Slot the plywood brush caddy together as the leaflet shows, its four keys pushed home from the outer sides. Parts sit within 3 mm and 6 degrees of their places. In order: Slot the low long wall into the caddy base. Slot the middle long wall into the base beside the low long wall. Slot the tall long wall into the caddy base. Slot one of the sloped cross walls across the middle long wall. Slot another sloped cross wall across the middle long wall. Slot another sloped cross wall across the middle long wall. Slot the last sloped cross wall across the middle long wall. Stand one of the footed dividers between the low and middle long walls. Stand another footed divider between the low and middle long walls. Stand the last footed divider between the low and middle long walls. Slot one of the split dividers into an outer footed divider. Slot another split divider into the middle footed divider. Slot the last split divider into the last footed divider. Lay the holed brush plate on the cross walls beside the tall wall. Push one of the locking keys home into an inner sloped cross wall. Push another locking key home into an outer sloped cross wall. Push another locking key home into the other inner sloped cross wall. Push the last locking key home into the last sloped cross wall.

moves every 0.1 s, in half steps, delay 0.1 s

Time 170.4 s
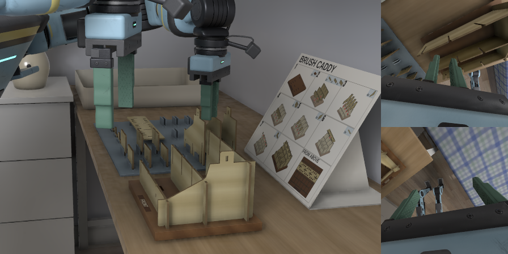C514 R481546432500600501489501401110e429514380 L516571546500600500455500411022e474522611

L492500610500538500500e453504579
L490500611500538500500
L490498611501538502500
L492500610501540502500
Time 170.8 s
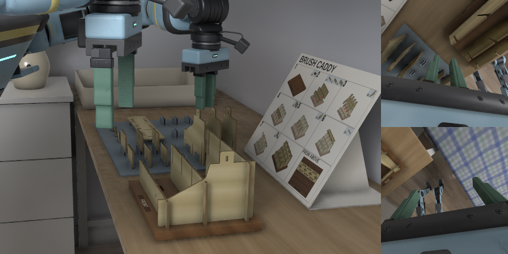C514 R481546432500600501489501401110e429514380 L514571570500600500431500427022e464524628

L492498610501540502500
L489498609501538502500
L491502604500538500500e446504545
L491508595500540500500e450506539
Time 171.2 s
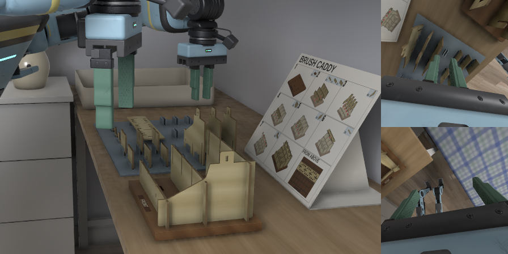C514 R481546432500600501489501401110e429514380 L512571594500600500413500450022e452527640

L494516571500536500500
L497528537501530502500
L501526511501522502500
L501514502
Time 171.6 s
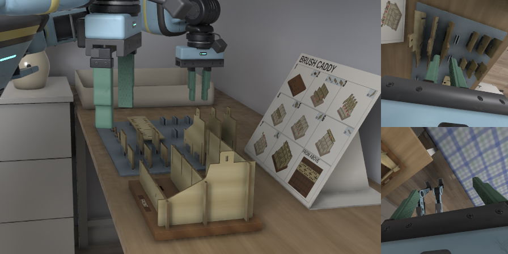C514 R481546432500600501489501401110e429514380 L512575604499600500404499472022e447529643

hold
hold
hold
L497520499498500496500
L494540501
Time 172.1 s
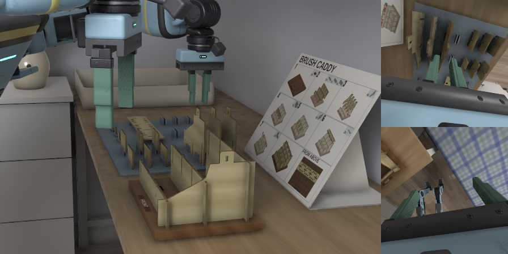C514 R481546432500600501489501401110e429514381 L512576604500600500404500472022e446530644

L495550503498500496500
L500550500
L502548499
L500542500
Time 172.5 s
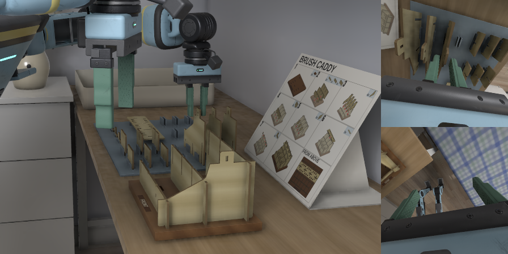C514 R481546432500600501489501401110e429514381 L511585604502600499404501472022e445533645

L498526501
L500508500
hold
L500500500500500500478
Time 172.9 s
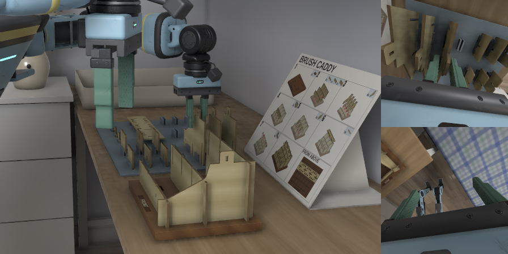C514 R481546432500600501489501401110e429514380 L511591604502600499404501472022e445534645

L500500500
hold
hold
L500494500
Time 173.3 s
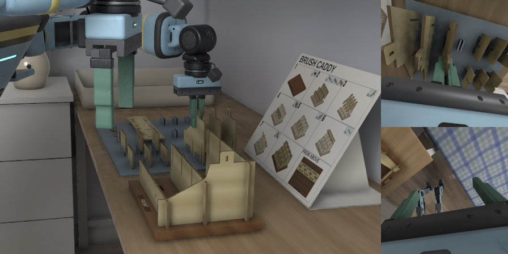C514 R481546432500600501489501401110e429514380 L511591604502600499404501472004e445534645

L500472500
L501448497500498500500e502480499
L501436482500484500500e510474493
L502434462500470500500
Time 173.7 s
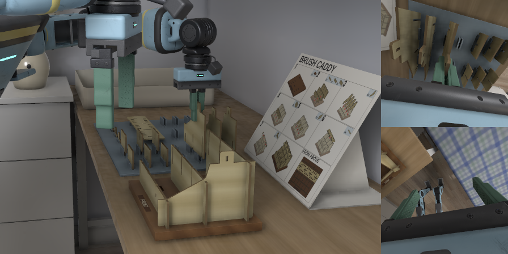C514 R481546432500600501489501401110e429514381 L511584603502600499405502470004e445531644

L504436438501464502500
L504440423501464502500
L503440417502462499500
L503444417502462499500e544466457
